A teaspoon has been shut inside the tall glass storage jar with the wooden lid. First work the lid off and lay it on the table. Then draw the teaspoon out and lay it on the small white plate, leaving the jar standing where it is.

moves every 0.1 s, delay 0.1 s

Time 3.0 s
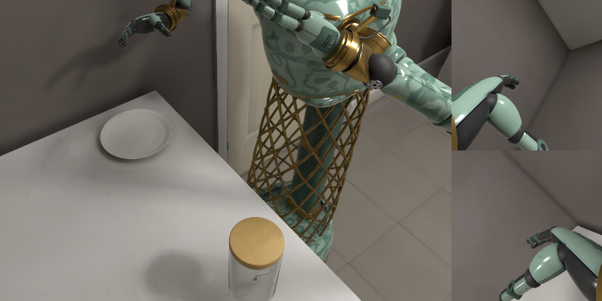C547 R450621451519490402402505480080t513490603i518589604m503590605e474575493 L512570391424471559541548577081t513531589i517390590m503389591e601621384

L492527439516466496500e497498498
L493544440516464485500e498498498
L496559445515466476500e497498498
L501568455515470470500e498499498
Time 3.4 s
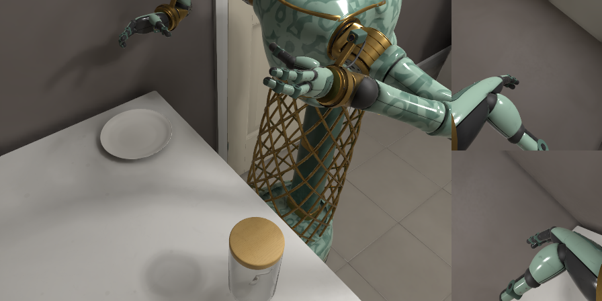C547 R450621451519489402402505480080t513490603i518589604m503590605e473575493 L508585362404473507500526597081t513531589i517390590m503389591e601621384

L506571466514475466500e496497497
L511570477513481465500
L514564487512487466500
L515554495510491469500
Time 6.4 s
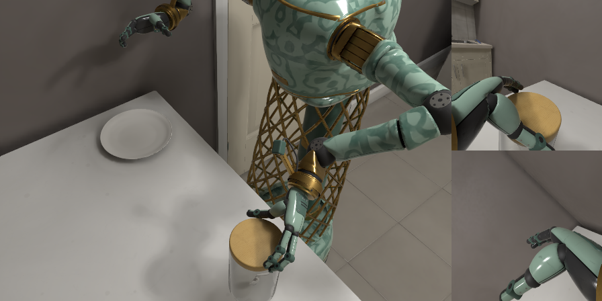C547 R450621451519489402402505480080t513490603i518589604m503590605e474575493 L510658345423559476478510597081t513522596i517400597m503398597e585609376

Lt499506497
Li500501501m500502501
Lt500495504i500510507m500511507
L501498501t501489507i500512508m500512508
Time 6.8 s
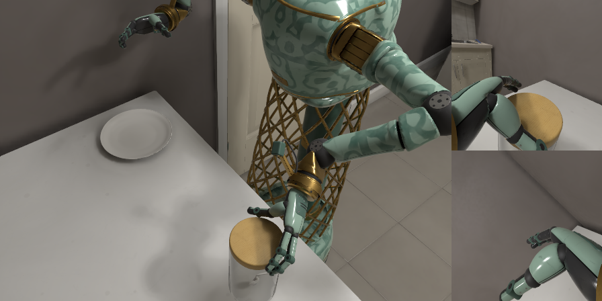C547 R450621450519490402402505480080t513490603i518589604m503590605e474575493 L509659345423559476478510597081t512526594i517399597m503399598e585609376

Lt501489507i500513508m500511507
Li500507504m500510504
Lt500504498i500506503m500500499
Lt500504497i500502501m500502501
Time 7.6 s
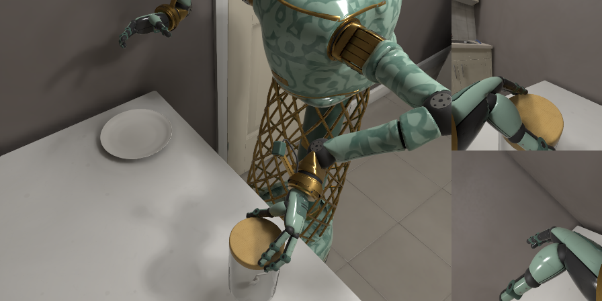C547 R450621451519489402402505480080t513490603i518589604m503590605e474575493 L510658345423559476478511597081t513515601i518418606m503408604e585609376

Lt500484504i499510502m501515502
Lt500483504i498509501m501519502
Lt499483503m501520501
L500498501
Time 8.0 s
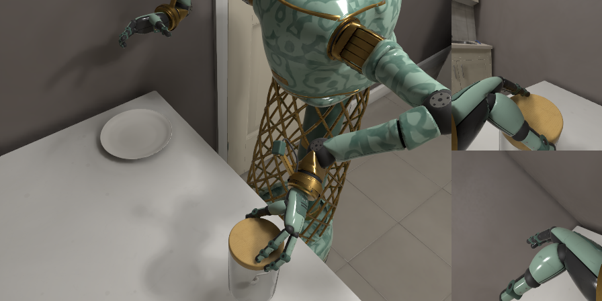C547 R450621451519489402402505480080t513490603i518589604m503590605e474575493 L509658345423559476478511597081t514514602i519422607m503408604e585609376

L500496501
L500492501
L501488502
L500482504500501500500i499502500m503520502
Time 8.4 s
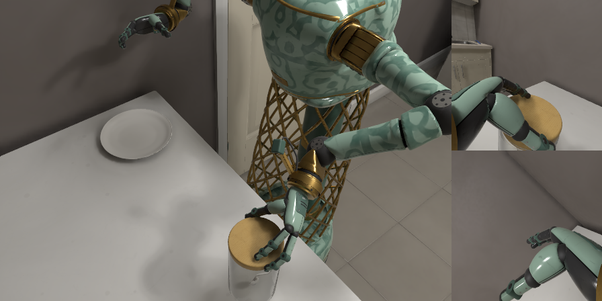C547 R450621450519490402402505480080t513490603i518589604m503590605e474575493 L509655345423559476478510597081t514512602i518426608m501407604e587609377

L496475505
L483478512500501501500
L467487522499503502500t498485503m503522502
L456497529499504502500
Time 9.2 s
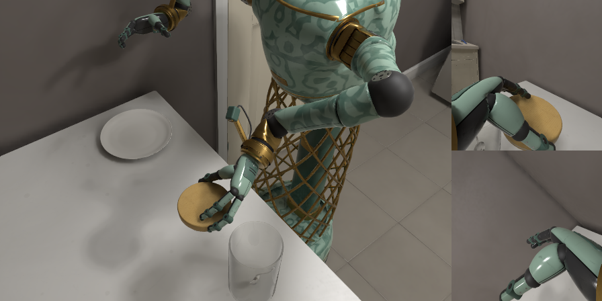C547 R449621451519489402402505480080t513490603i518589604m503590605e474575493 L482653363418555482486511598081t513513602i518426607m502407605e554601377

L479544516500503502500t497485502i498501500m503522501
L489551508500503501500
L497555503m504520501
L501555501
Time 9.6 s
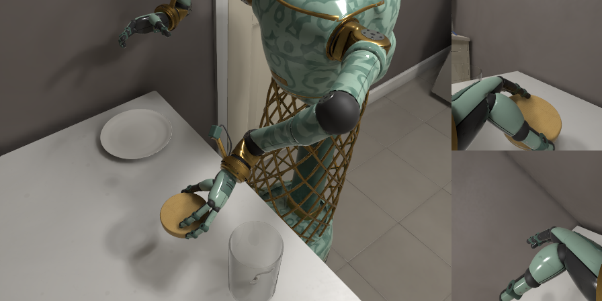C547 R449621451519489402402505480080t513490603i518589604m503590605e474575493 L475675368417553485489510599081t513511602i518425607m502406604e541616380

L502552500
L503542499
L503530499t498488502i498503500m503522502
L503520500500500500500t498494501i498500500m502519503
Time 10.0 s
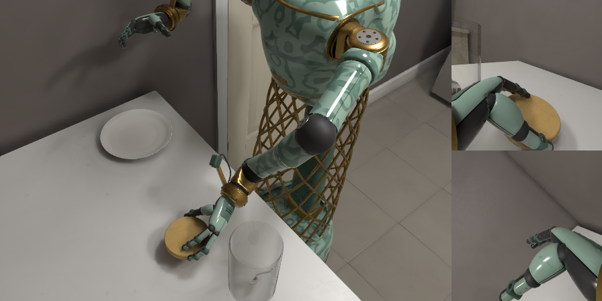C547 R449621451519489402402505480080t513490603i518589604m503590605e474575493 L475693368417553485489510599081t512511603i518425607m503405604e537630384

L502512500t499498500i498496499m502516502
L501506500t501500499i498493498m501514502
L501502500m501518502
Lt500493501i498499500m502522502
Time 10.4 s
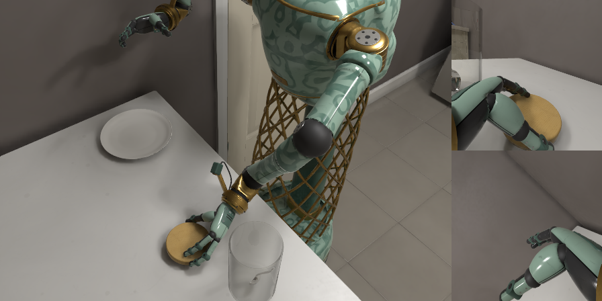C547 R450621451519489402402505480080t513490603i518589604m503590605e474575493 L475697367416553485489510599081t513513601i518421606m503407604e536633385

Lt499485503i498508501m502522501
Lt499487503i498508501m501517501
Lt499495501i499503500m500507501
Lt499502499i500498500m500499500
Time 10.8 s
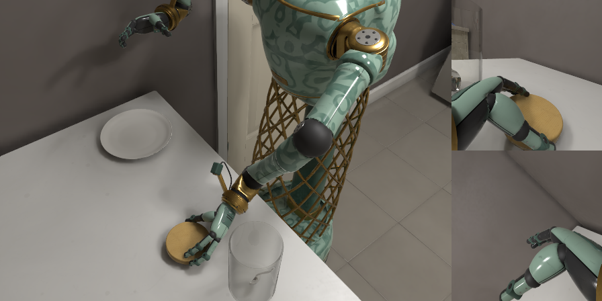C547 R450621451519489402402505480080t513490603i518589604m503590605e474575493 L475697368416553485489510599081t514512602i518421607m503407604e536633385

L501501500500500500500t499504498i500496500m500499500
Lt496505497i500495499m500498498
Lt500505497i500495499m500497497
L501499500t500509495i499485492m500492493
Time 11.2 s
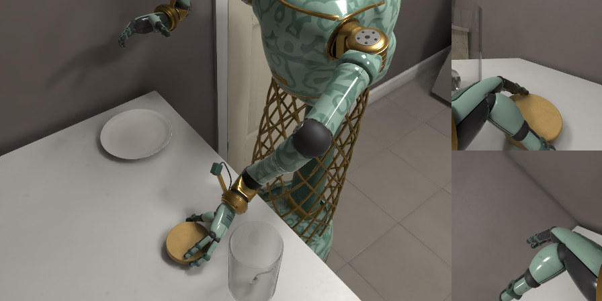C547 R449621451519489402402505480080t513490603i518589604m503590605e474575493 L475697368417553485489511599081t512517599i519417606m503404602e536634385

Lt500506496i499479488m501494495
Lt499503498i499481487m501496497
Lt500499500i500492495
Li500499500
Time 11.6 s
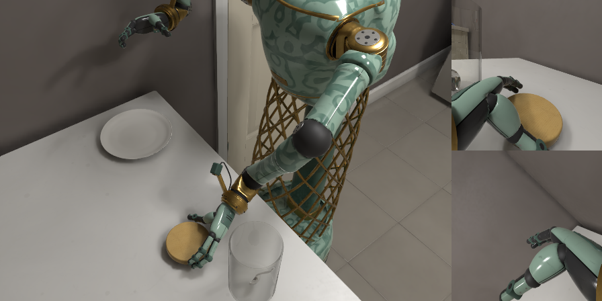C547 R449621451519489402402505480080t513490603i518589604m503590605e474575493 L475697368417553485489510599081t512523596i518397594m503398598e536633385

hold
L501497500
L501491500
L501485501
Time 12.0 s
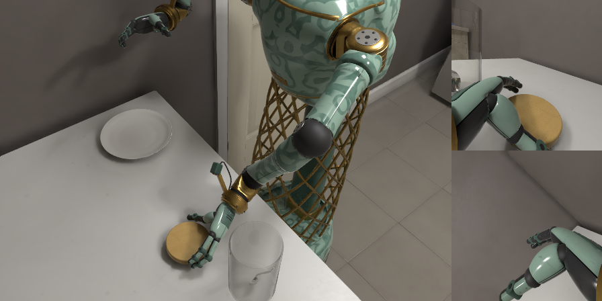C547 R449621451519489402402505480080t513490603i518589604m503590605e474575493 L475695367417553485489510599081t513522597i518399597m504398598e537632385

L501476501
L501469500e508479490
L501477501
L501491501
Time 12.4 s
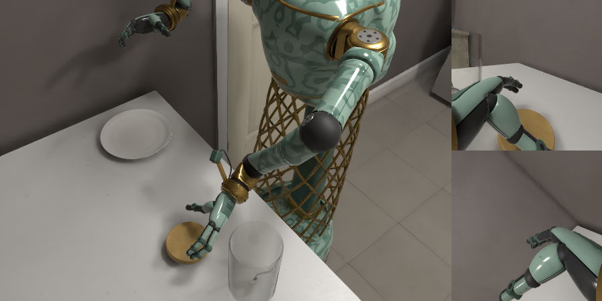C547 R450621451519489402402505480080t513490603i518589604m503590605e474575493 L475685368417553485489510599081t513522597i518399597m504398598e539624381

hold
hold
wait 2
L502500500
hold
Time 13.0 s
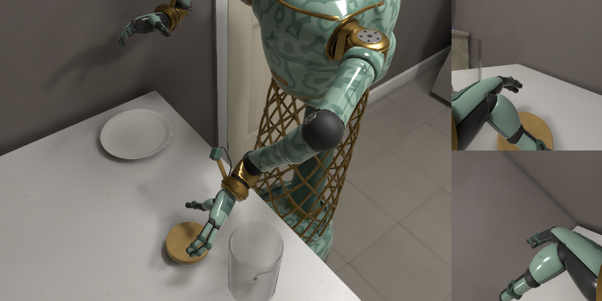C547 R449621451519489402402505480080t513490603i518589604m503590605e474575493 L475684367417553485489510599081t513522597i518399597m504398598e539624381

L501500500
hold
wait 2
Li500501501m500504501
Lt500497503i498505504m500525502
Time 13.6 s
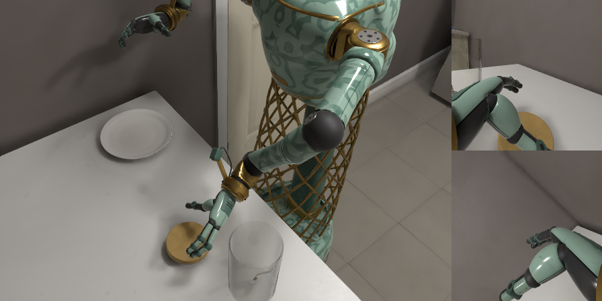C547 R449621451519489402402505480080t513490603i518589604m503590605e474575493 L475684367417553485489510599081t513522597i518399597m504399598e539624381

Lt500493505i496509506m500553489
Lt502490506i496511506m501556474
Lt501491504i497509504m502541466
Lt500494502m502517476
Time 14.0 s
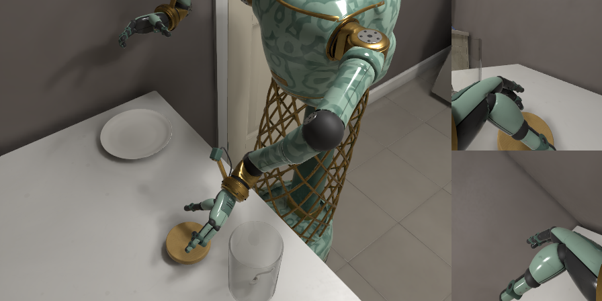C547 R449621451519489402402505480080t513490603i518589604m503590605e474575493 L475684367417553485489510599068t514514602i514409603m504458577e539624381

Lt499497501
Lm500501494
hold
Lm500500497
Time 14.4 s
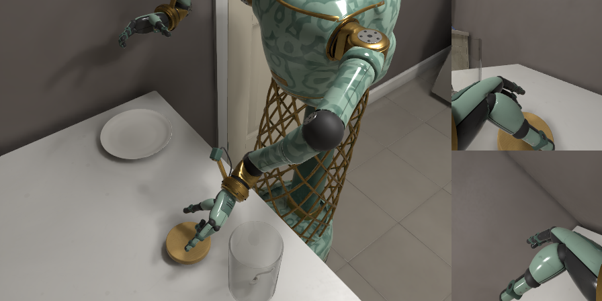C547 R449621451519489402402505480080t513490603i518589604m503590605e474575493 L475684367417553485489510599061t513511603i513411604m505463564e539624381

hold
Lt500499500i500502501
L501497500499502498500t500491501i500514501
L501491500498504495500t500487501i500517501
L501484500497505491500t500485501
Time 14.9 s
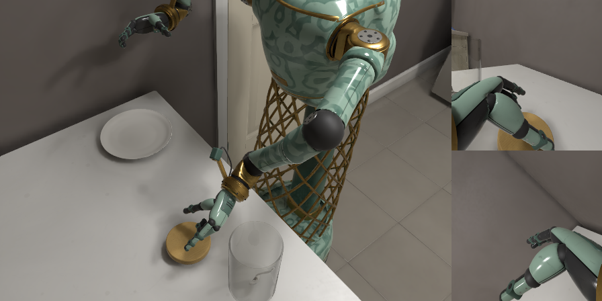C547 R449621451519489402402505480080t513490603i518589604m503590605e474575493 L475684367418555487492512599053t513506604i513419605m505463563e540622380

L501479500496507488500t500487500i500512500
L501477499495509486500t500487500i500513500
L501476499495509485500t500487500i500513500
L501476500495509486500t500489500i500512500
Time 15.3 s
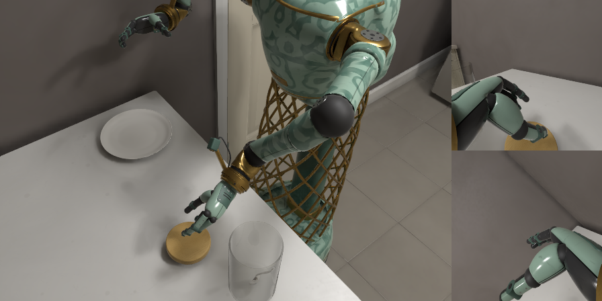C547 R450621451519489402402505480080t513490603i518589604m503590605e474575493 L475676367426567491504517598031t513492604i513433605m505463563e542612379

L500476500495509486500t500491500i500504500
L500476499495509485500t500491500i500504500
L500476500495509485500t500499500i500503500
L503478499495509485500t500493498i501511497m500500498
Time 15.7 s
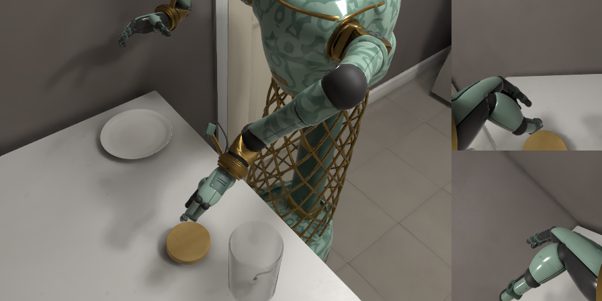C547 R450621451519489402402505480080t513490603i518589604m503590605e474575493 L476665366444583495524522595013t513478605i513443605m505463563e544594383

L508480495495509485500t500498499i500502499m500500499
L512482492495509486500t500490498i501507498m500500499
L515484491495509486500t499500501i499496502m500500501
L516485490495509485500t500497500i500502500
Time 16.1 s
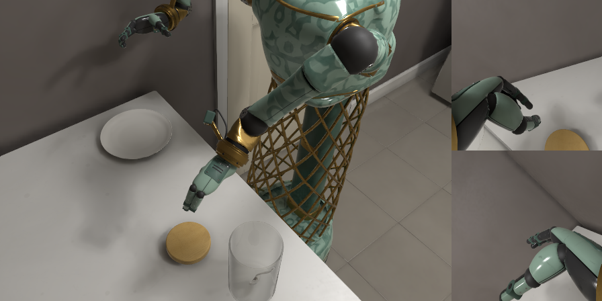C547 R449621451519489402402505480080t513490603i518589604m503590605e474575493 L480657364463593495542522588004t513473603i514450604m505463561e547583389

L516485491495509485500t501490497i501510497m500500498
L516486490495509485500t500502501i500498501m500500501
L518488490495509485500m500500501
L521492488495509486500t499507502
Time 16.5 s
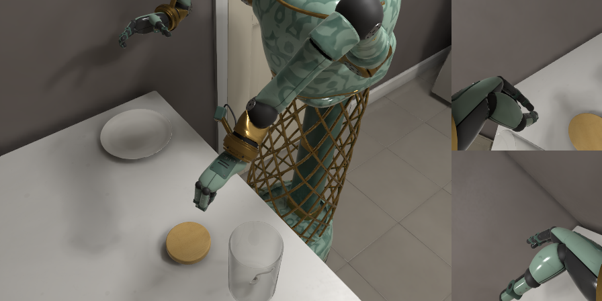C547 R450621451519489402402505480080t513490603i518589604m503590605e474575493 L487651359484598491558516580000t513470603i514452604m505463561e545574400

L526497485495509486500
L529501483495509485500
L530502482494509485500
L529505483494509485500
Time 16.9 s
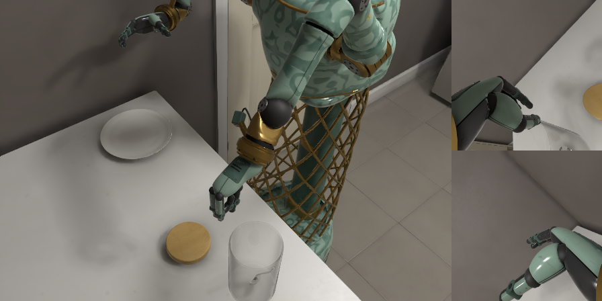C547 R449621451519489402402505480080t513490603i518589604m503590605e474575493 L499650352504599485571508569008t513475605i513447606m505463563e542572405

L527509485495508485500
L521513489496507487500
L512516493497506491500
L506514496498503494500
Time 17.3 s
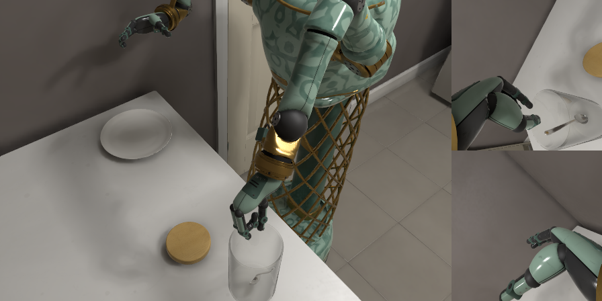C547 R450621451519489402402505480080t513490603i518589604m503590605e474575493 L509654345521595477580497560008t513475605i513447606m505463563e541575402

hold
L502501501
hold
hold
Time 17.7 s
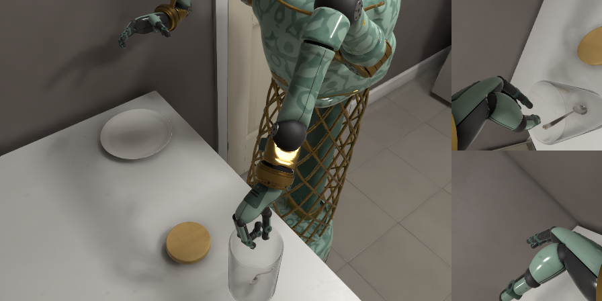C547 R449621451519489402402505480080t513490603i518589604m503590605e474575493 L510656344524594475581495559008t513475605i513447606m505463563e540575401

hold
L503511499
L505524497500498500500
L508533494e510521469
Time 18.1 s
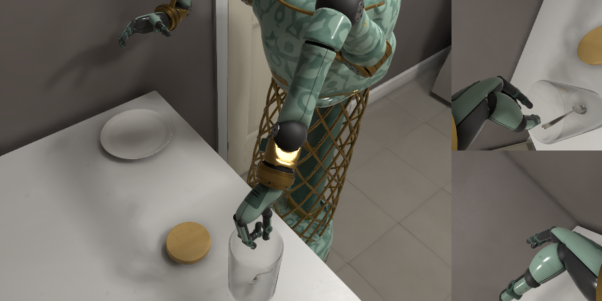C547 R449621451519489402402505480080t513490603i518589604m503590605e474575493 L510660344524594475580495559008t513475605i513447606m505463563e541578397

L509537493e514526466
L509532494
L507523497
L504515499
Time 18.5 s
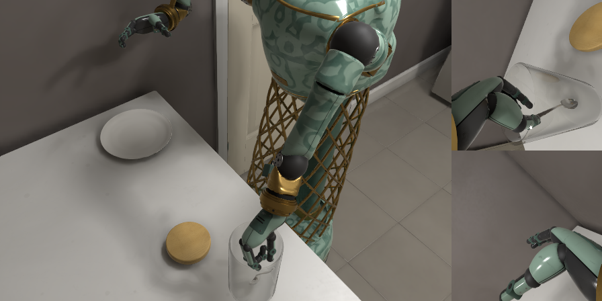C547 R450621450519490402402505480080t513490603i518589604m503590605e474575493 L514674341525594476580495560008t513475605i513447606m505463563e547587385

L503510500499499500500
L502505501
L501502501
hold
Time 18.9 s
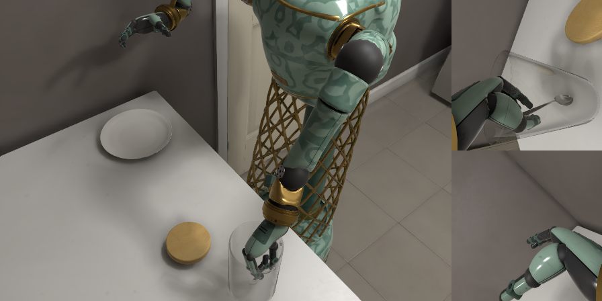C547 R450621451519489402402505480080t513490603i518589604m503590605e474575493 L514678340525594475579495561008t513475605i513447606m505463563e547590384

hold
L501499502
L500499502
L500499502
hold
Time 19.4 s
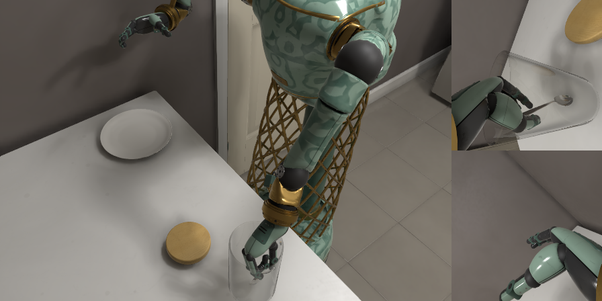C547 R450621451519489402402505480080t513490603i518589604m503590605e474575493 L514678340525594475579495561008t513475605i513447606m505463563e547590384

hold
Lt500495500i500505500
Li500506500
Lt500495500i500507500
Lt500495500i501507500
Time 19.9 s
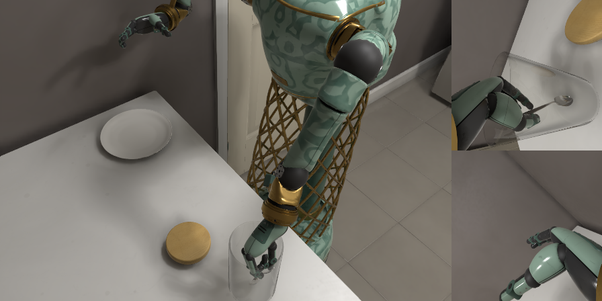C547 R450621451519489402402505480080t513490603i518589604m503590605e474575493 L514678341525594475579495561002t513471605i513451606m505463563e547590384

Lt500495500
Lt500497499i501505498
Lt500493497i501509496m500500498
Lt501490496i502511495m500500497
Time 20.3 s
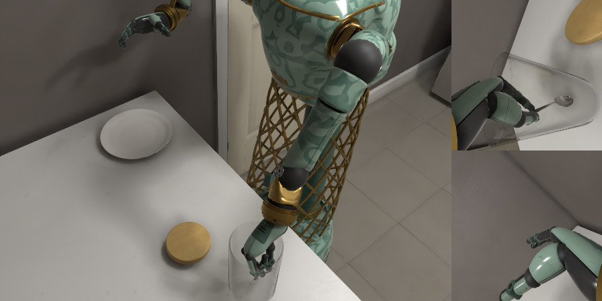C547 R450621451519489402402505480080t513490603i518589604m503590605e474575493 L514678341525594475579495561000t513470605i514454606m505463563e547590384

Lt501492497i502508497
Lt501495499i501504499m500500497
Lt500499500i500501500m500500497
Lt499500501i499499501m500500503
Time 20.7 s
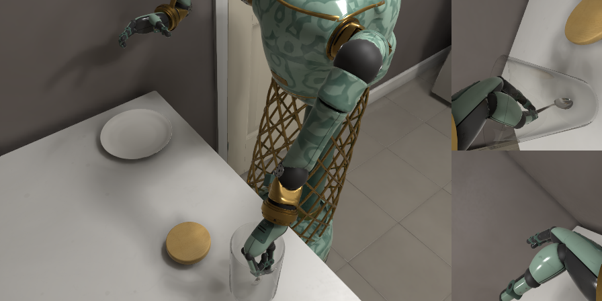C547 R450621451519489402402505480080t513490603i518589604m503590605e474575493 L514678341525594475579495561000t513467604i515458605m505463558e547590384

Lt499497501i499501501
Lt500497499m500500503
Lt500496498i500503498m500500499
Lt501495498i501504498m500500497
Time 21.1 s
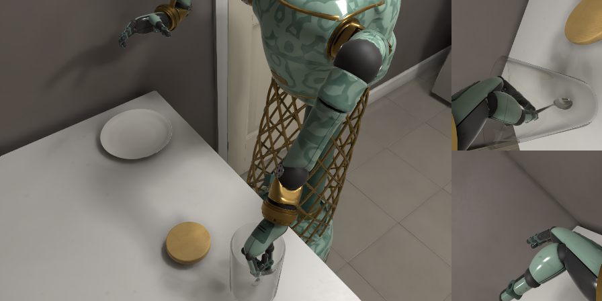C547 R450621451519489402402505480080t513490603i518589604m503590605e474575493 L514678341525594475579495561000t513467605i514458605m505463561e547590384

Lt501493498i501505498
Lm500500497
hold
Lt501492498
Li501504498
Lt501493499i500501500m500500501
Lt500497499i499499500m500500503
